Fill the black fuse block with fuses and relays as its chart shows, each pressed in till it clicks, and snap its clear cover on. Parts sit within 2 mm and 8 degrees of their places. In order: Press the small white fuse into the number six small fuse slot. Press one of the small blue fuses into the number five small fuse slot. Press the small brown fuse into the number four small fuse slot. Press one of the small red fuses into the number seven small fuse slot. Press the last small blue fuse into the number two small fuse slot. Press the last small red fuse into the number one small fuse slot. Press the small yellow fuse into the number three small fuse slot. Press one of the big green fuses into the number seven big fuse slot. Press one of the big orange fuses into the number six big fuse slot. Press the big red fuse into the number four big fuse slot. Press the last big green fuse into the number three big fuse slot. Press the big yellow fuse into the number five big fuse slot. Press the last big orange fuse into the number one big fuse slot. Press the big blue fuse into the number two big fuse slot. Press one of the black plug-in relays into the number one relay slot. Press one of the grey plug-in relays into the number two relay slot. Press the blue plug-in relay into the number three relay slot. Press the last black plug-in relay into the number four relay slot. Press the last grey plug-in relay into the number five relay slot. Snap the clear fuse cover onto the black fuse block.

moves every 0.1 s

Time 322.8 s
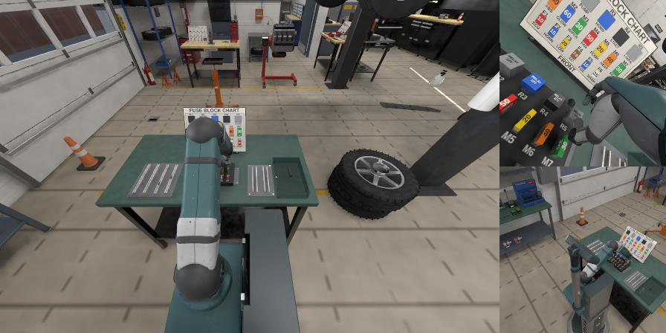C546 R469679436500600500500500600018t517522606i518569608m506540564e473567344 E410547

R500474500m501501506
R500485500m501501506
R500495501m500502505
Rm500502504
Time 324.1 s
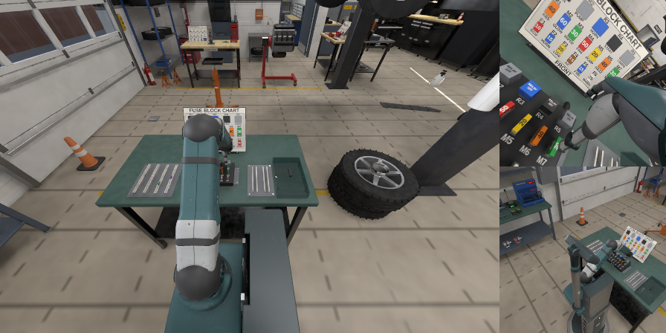C546 R469674436500600500500500600071t515489623i515606624m506544574e473563341 E410547

hold
R499494497502494495500t500509501i500495501
R499489495505488491500t500511502i500488502
R499486493506486489500t500507501i500492501
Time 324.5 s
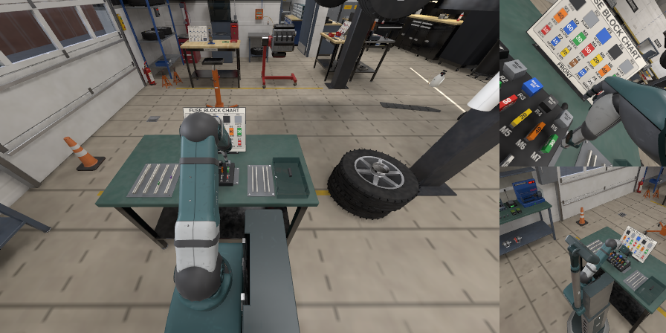C546 R469671435508600505489496599059t515497625i515597625m506544574e472561340 E410547

R498486494505486489500t500503500i500496500
R498487494505486489500t500513501i500488501m500500499
R498487494505486488500t500502500i500498500m500499500
R499486493506487488500t500511501i500488501m500500499
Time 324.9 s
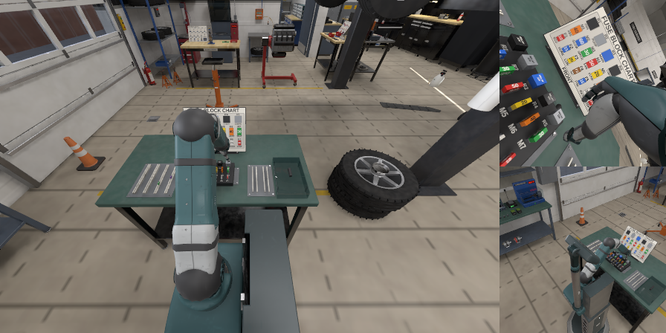C546 R469665433521597514470492595047t515504625i516589626m506543574e471556335 E410547

R499487493506487488500t500495499i500505499m500500501
R498487493505487488500
R498488494505487488500
R499493494506488488500
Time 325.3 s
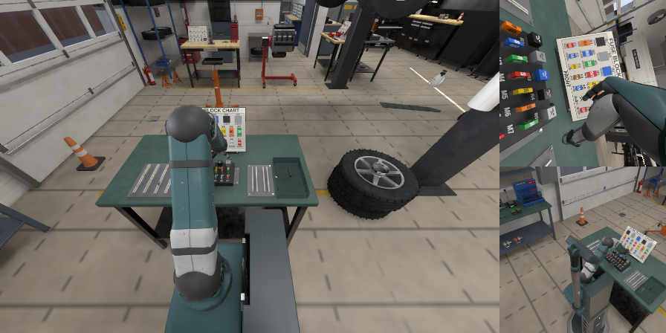C546 R469659431535589530448492585053t515500624i515593625m506543575e471551330 E410547

R499498493506488488500
R499501493506488487500
R499502494506488487500
R500502494506489487500
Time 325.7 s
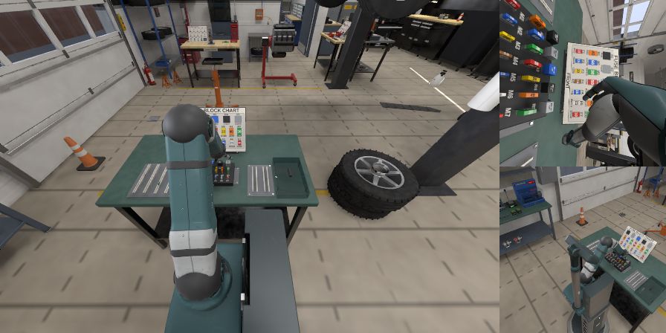C546 R469659428545578544433496574054t515500624i515594625m506543575e470550329 E410547

R500501494505490488500
R500500496503494492500
R500500498
hold
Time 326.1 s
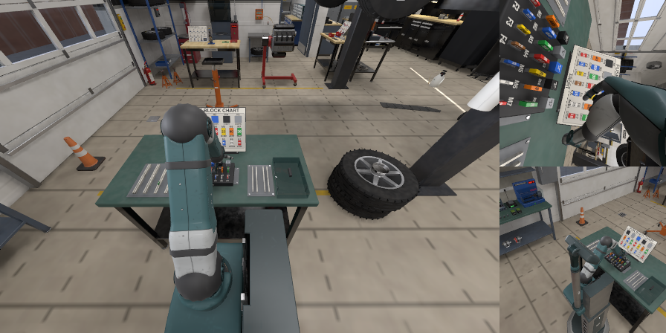C546 R469659427548571551428500569054t515500624i515594625m506543575e469550328 E410547

R500501500500500500500
B500500499
B505500492
B513500478
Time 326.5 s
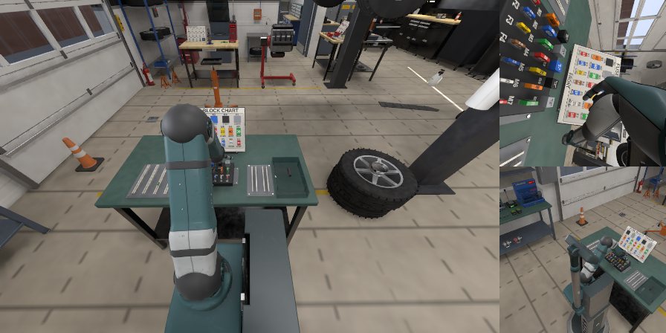C546 R468659427548571551428500569054t515500624i515594625m506543575e469550328 E410547

R499500500 B522499462
B529499448
R500500500 B535498439
R501500500 B539498431
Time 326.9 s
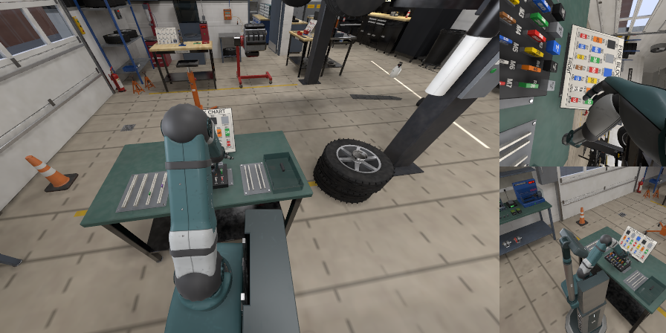C546 R469659427548571551428500569054t515500624i515594625m506543575e470550328 E410547

B541497428
R500500501 B541497429
B538498434
B533498444
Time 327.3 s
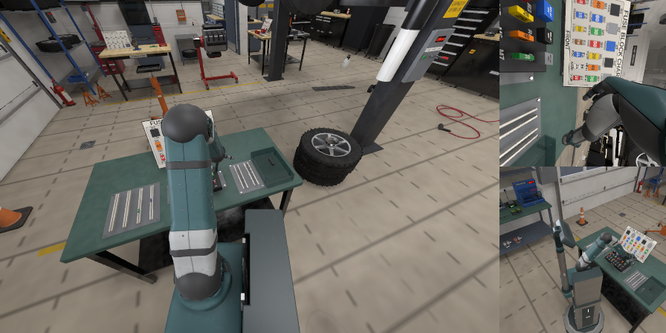C546 R469659427549571551428500569054t515500624i515594625m506543575e471550328 E410547

B527499454
B519499468
R500500500 B509499483
R500500499
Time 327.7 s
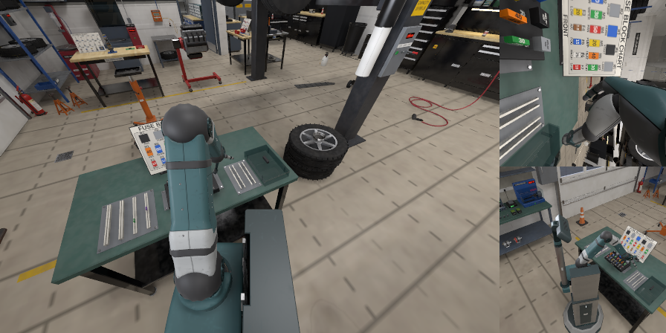C546 R469659427549571551428500569054t515500624i515594625m506543575e470550328 E410547

R500499499
hold
R499500500
hold
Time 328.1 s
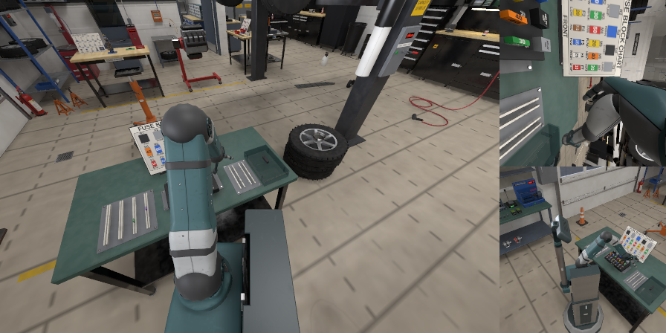C546 R469659427548571551428500569054t515500624i515594625m506543575e470550328 E410547

hold
hold
hold
R511500503500502500500 B500500500
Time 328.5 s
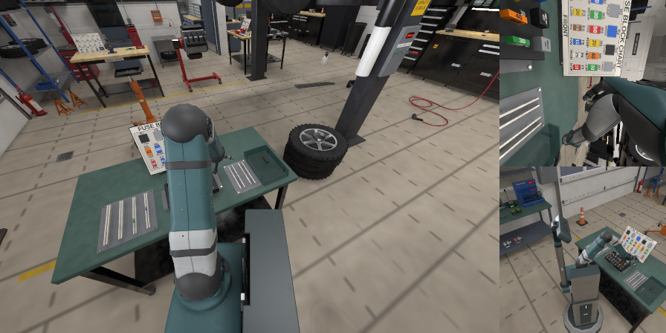C546 R469659427549571551428500569054t515500624i515594625m506543575e470550328 E410547

R523500507500504500500
R536500511500507500500
R545500514500508500500
R550500515500509500500
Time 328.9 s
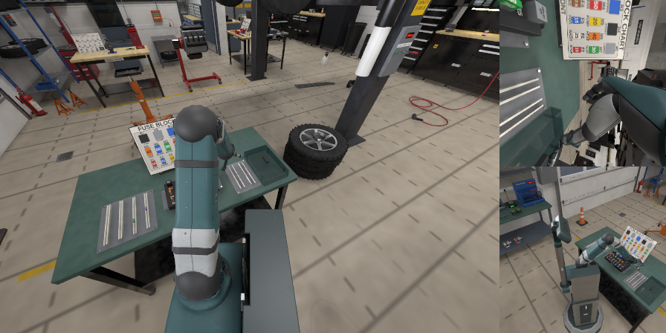C546 R485659432554571545435500576054t515500624i515594625m506543575e474552330 E410547

R552499515500509500500
R552500514500509500500
R552500515500508500500
R551502515500508500500
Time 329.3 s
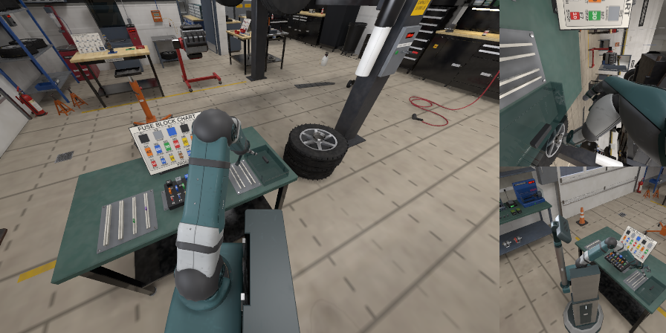C546 R507659439559572538446500584054t515500624i515594625m506543575e482556334 E410547

R549506514501508500500
R543519512501506499500
R534531509500505499500
R523536506
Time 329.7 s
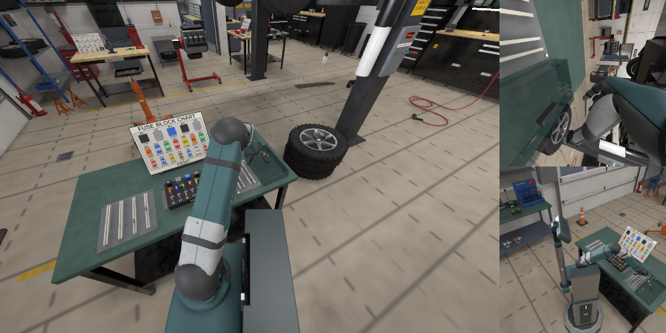C546 R524669443562571532453500588054t515500624i515594625m506543575e490565340 E410547

R514534504501502500500
R509528502
R506520501500501500500
R503510500
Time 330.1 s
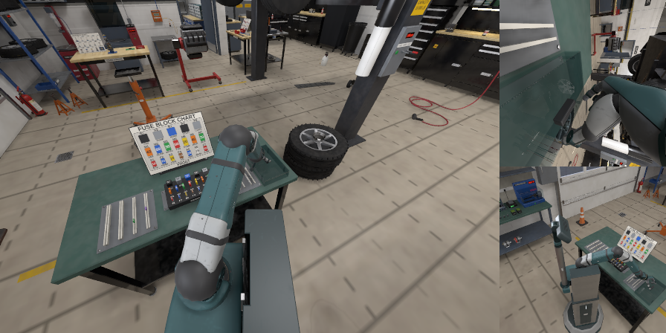C546 R527679444563571531455500589054t515500624i515594625m506543575e493574346 E410547

hold
hold
hold
R500507501t500504500i500496500
R500514501t500512501i500487501m500500498
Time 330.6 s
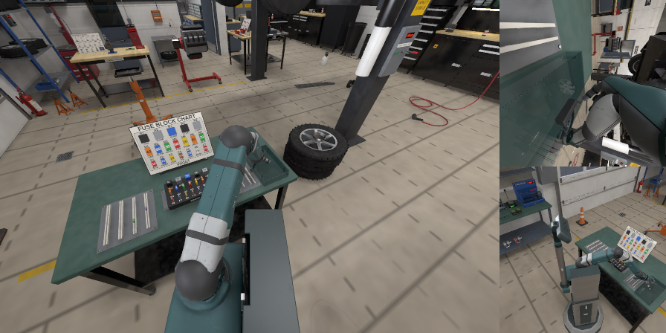C546 R527681444563571531455500589053t515500624i515593625m506543575e493575347 E410547

R500515501t500504500i500497500m500500499
R500512501
R500507501m500500501
Rt500498500
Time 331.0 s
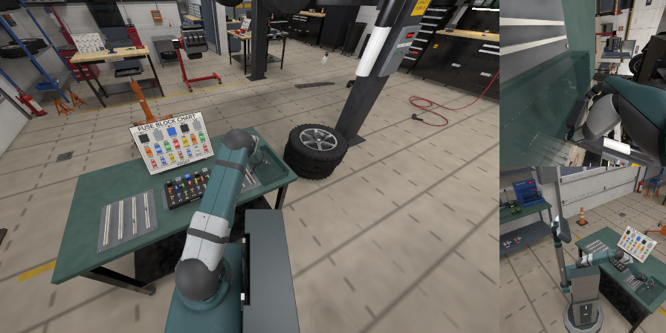C546 R528686445563571531455500589047t515505625i515589625m506543574e494579348 E410547

hold
hold
Rt500504500i500494500
Rt500504500
Ri500494500
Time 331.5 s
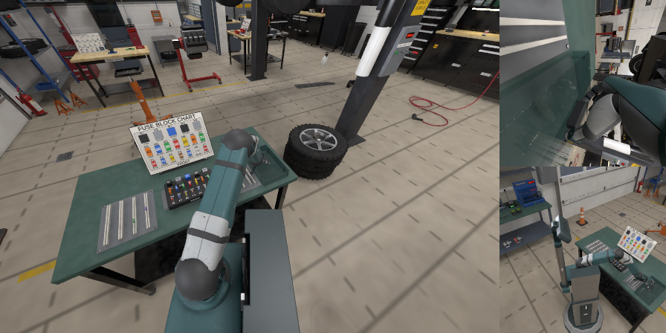C546 R527686445563571531455500589042t515507625i515585625m506543574e494579348 E410547

Rt500503500i500494500
Rt500503500i500494500
Rt500503500i500499500
Ri500496500
Rt501513499i501486499m500500497
Rt501523497i502476496
Rt501526496i502474495m500500497
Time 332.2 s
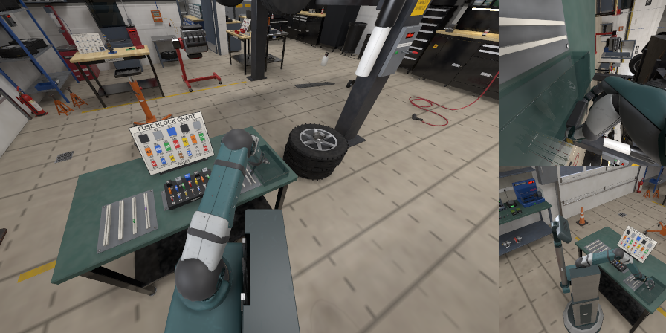C546 R527686445563571531455500589037t515510625i515579625m506544573e494579348 E410547

R500498499t501528495i502473494m500500497
R500490500m500500497
R500479500i503472494m500500497
R499465499m500500497
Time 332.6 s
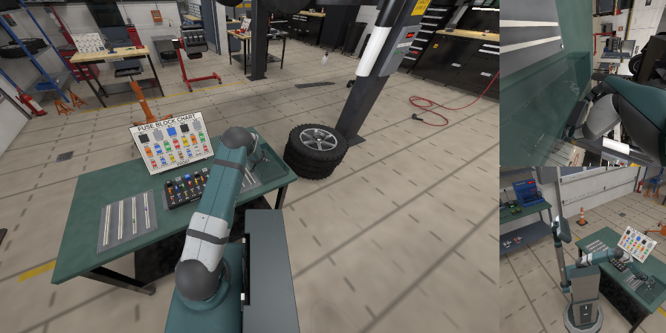C546 R527680444563571531455500589036t516511624i514579625m506544568e494576347 E410547

R497453498
R486453495500498500500m500500497
R473460490500496500500
R460476485500494500500m500500497
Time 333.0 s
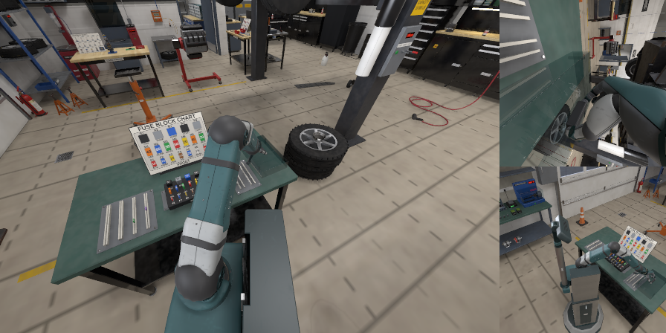C546 R519662442561571534451500587036t515511624i515579625m506544565e489563339 E410547

R451490483500493500500
R448499482500492500500
R448500481500491500500m500501499
R447500481500491500500
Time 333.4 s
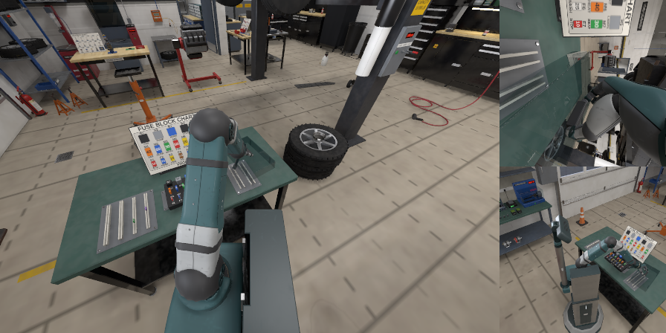C546 R497661434557571542441500581036t515511624i515579625m506544563e481555334 E410547

R447500481500491500500
R447500481499491500500
R447500482499490500500
R447500481500490500500
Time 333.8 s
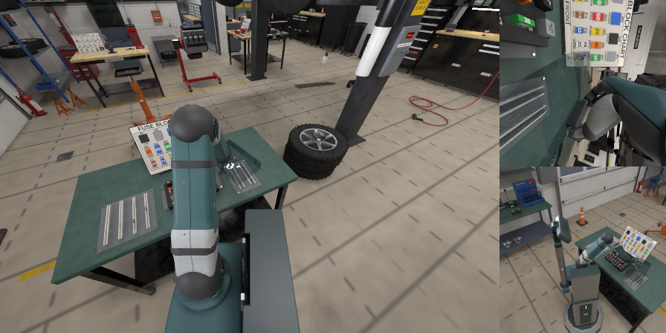C546 R475661426551571549430500572036t515511624i515579625m506545563e472551329 E410547

R446500481500490500500
R446499481500490500500
R447500482500490500500
R451500483500490500500
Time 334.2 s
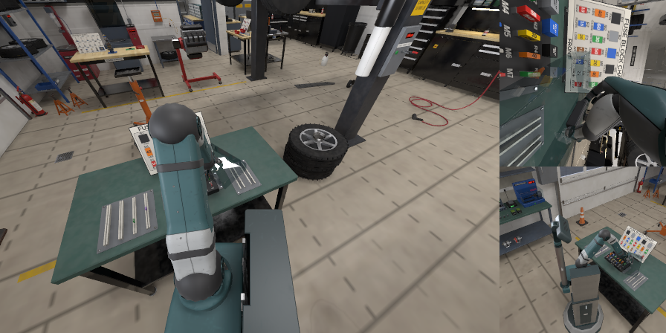C546 R453661419542571556420500560036t515511624i515579625m506545563e465548326 E410547

R457500485500491500500
R466500488500493501500
R475500491500495501500t500527496
R486499495
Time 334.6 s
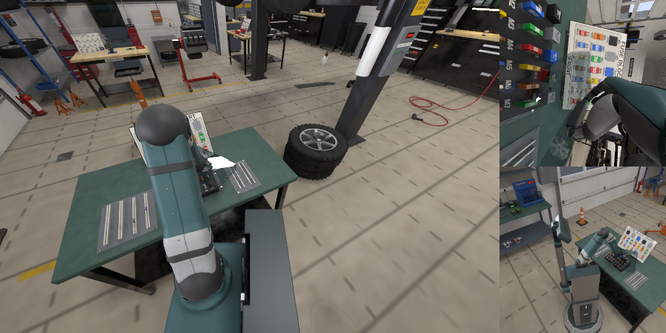C546 R440661414537571560415500552036t515510624i515579625m506545563e460548324 E410547

hold
hold
hold
B498500501
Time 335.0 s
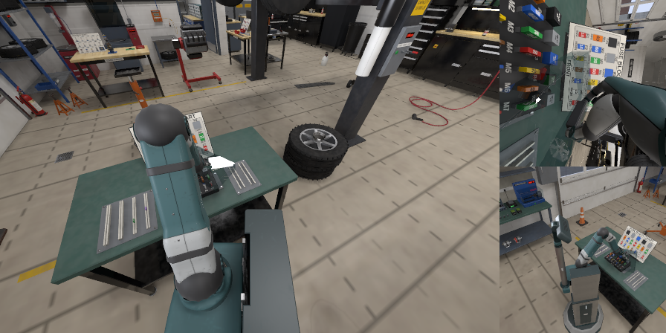C546 R439661414537571560415500552037t515510625i515579625m506545563e459548323 E410547

B494500506
B487500512
B479500519
B472499524
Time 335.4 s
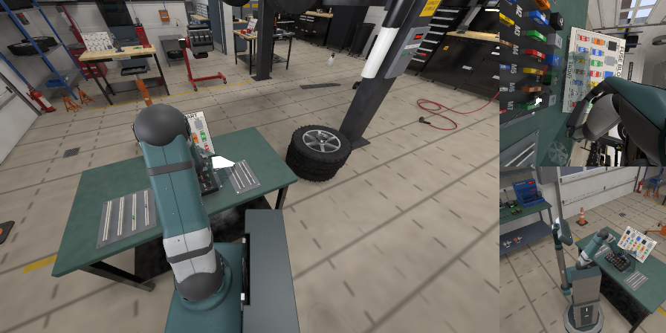C546 R440661414537571560415500552037t515510625i515579625m506545563e459548324 E410547

R501499499 B466499530
B460499535
R500500500 B454498540
R500500500 B448498546
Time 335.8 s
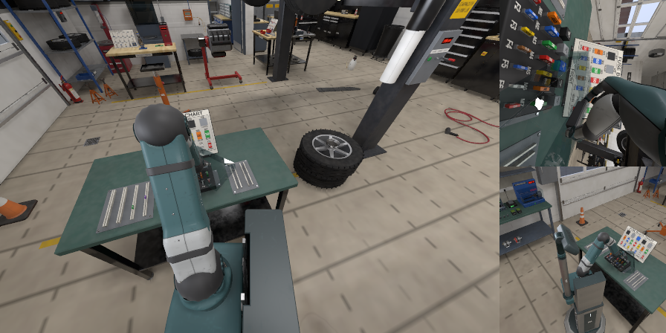C546 R439661414537571560415500552037t515510625i515579625m506545563e458548324 E410547

B443498550
B439497554
B436496559
B432496560
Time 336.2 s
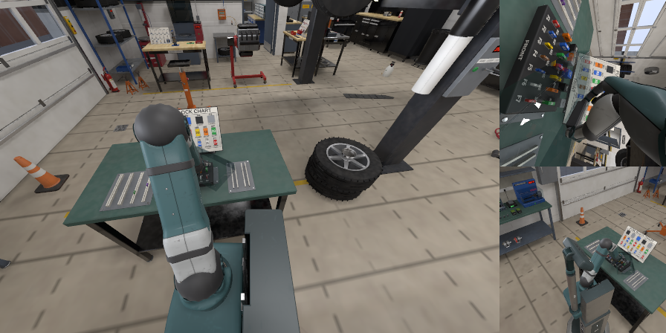C546 R439661414536571560415499552037t515510625i515579625m506545563e457548324 E410547

R500499500 B430496561
B428496563
B427495565
B426495565
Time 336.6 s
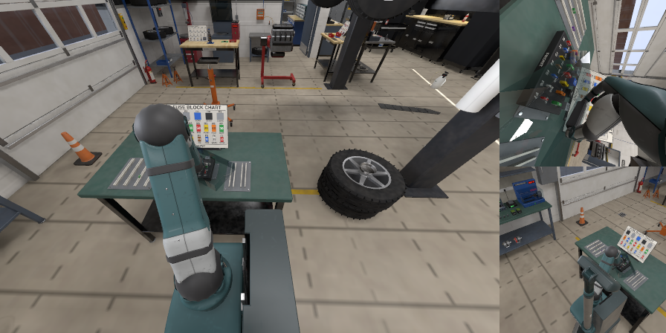C546 R439661414536571560415499552037t515510625i515578625m506545563e457548324 E410547

B427495564
B428496562
B430496561
B433496560
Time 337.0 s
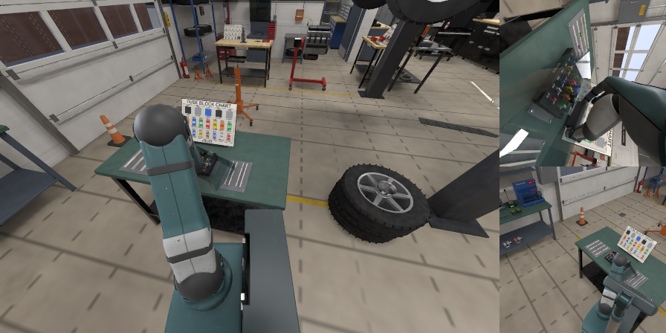C546 R439661414536571560415499552037t515510625i515578625m506545563e456548324 E410547

B436496558
B439496553
Rt500528495 B443497549
B448497544
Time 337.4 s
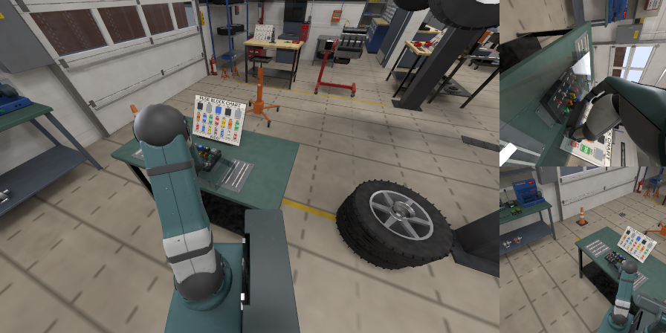C546 R439661414536571560415499552037t514510624i515579625m506545563e457548324 E410547

B454498540
R499500500 B460498535
B466498529
B472499523
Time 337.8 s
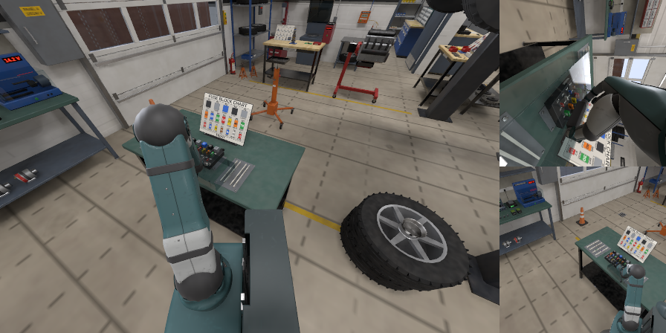C546 R439661414536571560415499552037t514510624i515579625m506545563e459548323 E410547

B479499515
R500500500 B487499510
B494499506
hold
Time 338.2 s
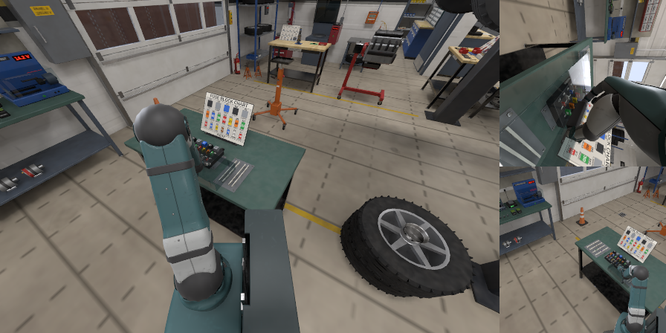C546 R439661414536571560415499552037t514510624i515579625m506545563e459548323 E410547

hold
R500499500
hold
hold
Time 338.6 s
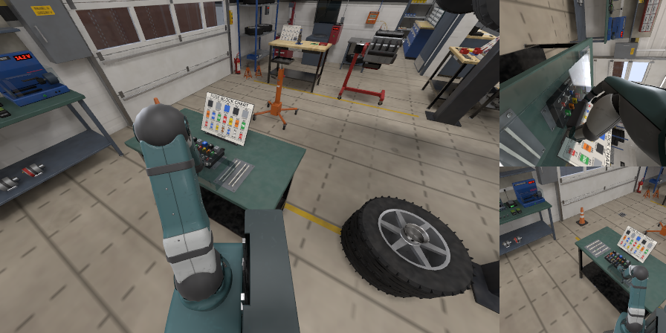C546 R439661414537571560415499552037t514510624i515579625m506545563e459548324 E410547

hold
hold
hold
R496499510 B500500500
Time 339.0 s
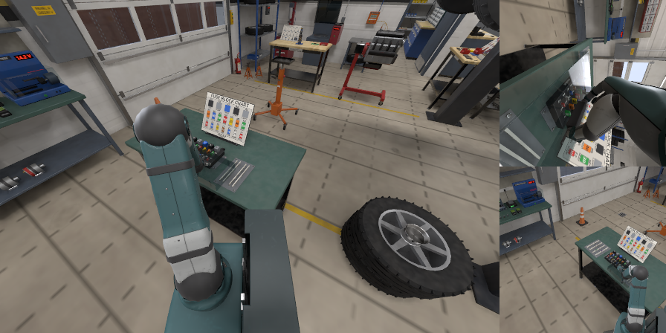C546 R439661415537571560415500552037t514510624i515579625m506545563e459548324 E410547

R491499523
R486500536500499500500
R483500543
R481499546500499500500
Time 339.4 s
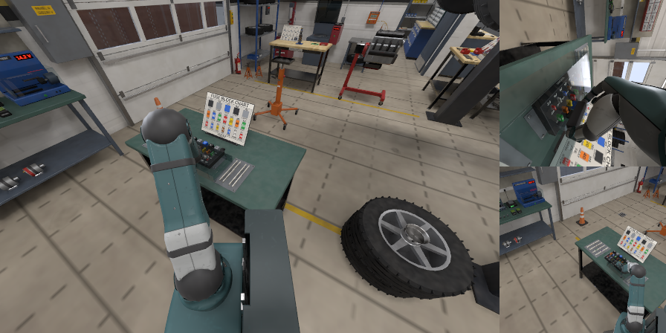C546 R433661431536571560414500552037t514510624i515579625m506545563e457553330 E410547

R481499547
R481499547
R481499547501499500500
R480499547
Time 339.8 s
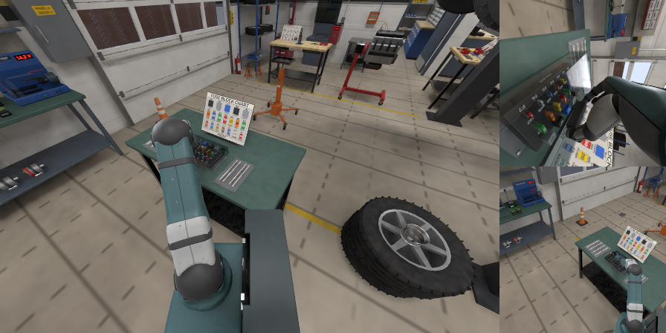C546 R426662451536571560414500551037t514510624i515579625m506545563e453565340 E410547

R480499547
R481499547
R482502544
R487514531501499500500
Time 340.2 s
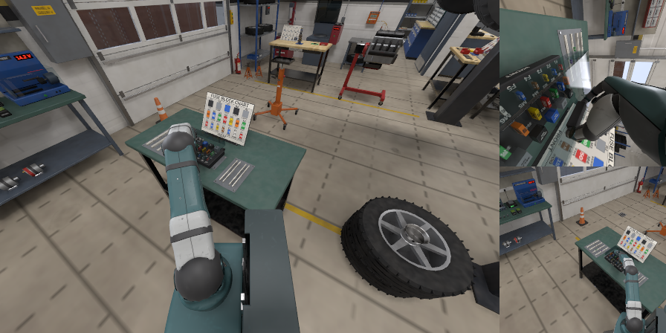C546 R418663470535571561413500550036t514510624i515579625m506545563e450582349 E410547

R492526516
R496528505
R499523501
R500515500
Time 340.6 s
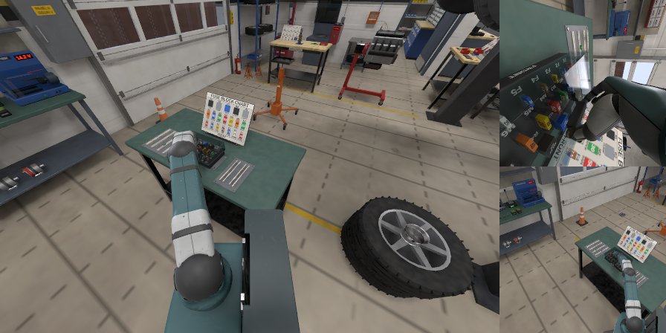C546 R417674473535571561413500550036t514510624i515579625m506545563e448593354 E410547

R500510499
R500508499
R500508499
R500507499t502528496
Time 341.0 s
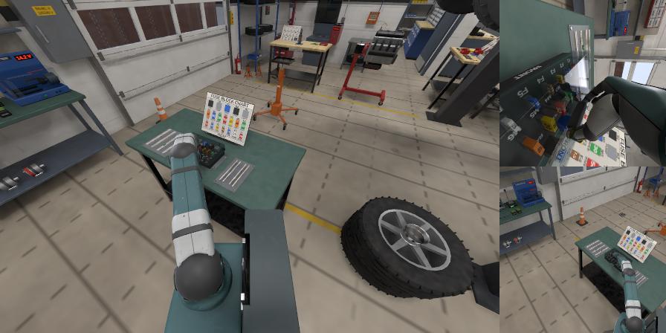C546 R417676473535571562413499550036t513510624i514579625m506545563e448596355 E410547

R500509499499500500500
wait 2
R500508500t505528496
hold
R500507500
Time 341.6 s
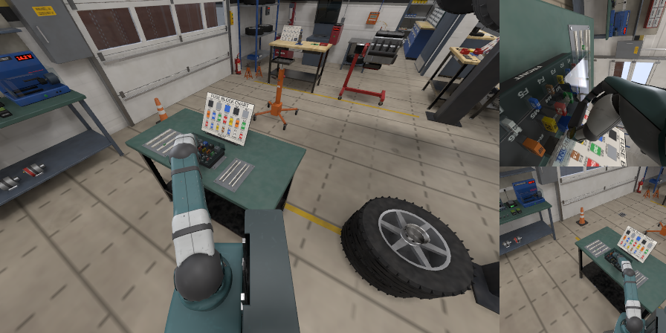C546 R417676474535571562413499550037t512510624i514579625m506545563e448596355 E410547

R500503500
R500498500
R500494500
R501492499
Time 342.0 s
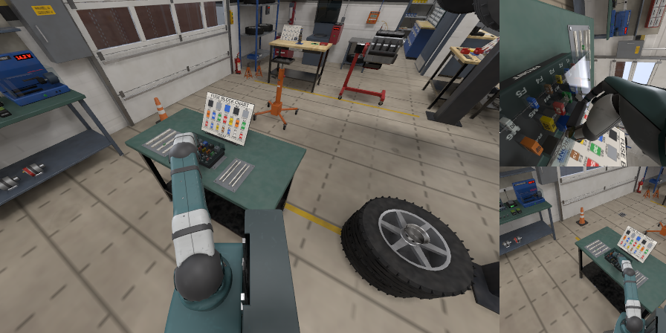C546 R417675473535571561413500550037t515510625i515579625m506545563e448595354 E410547

R501496499
R500503500
R500507500
R500508500
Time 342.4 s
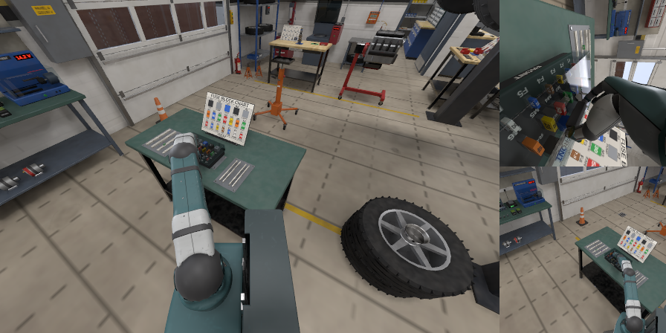C546 R417677473535571561413500550037t516510625i515579625m506545563e448595354 E410547

R500507499
R500506499
hold
hold
